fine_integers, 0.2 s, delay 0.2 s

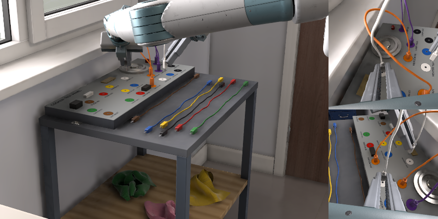R 665 -123 873, 31 68 -67, 91 -41 0, 11. L 779 -37 878, 30 -69 -66, -92 -40 0, 11. Base. Camera -82 1503 1394, 39 -84 -36, -90 -43 1
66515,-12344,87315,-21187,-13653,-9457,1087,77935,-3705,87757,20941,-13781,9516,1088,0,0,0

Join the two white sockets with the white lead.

67184,-12000,85578,-21171,-13563,-9601,0,79375,-4638,85824,20957,-13738,9619,0,-10,22,-1
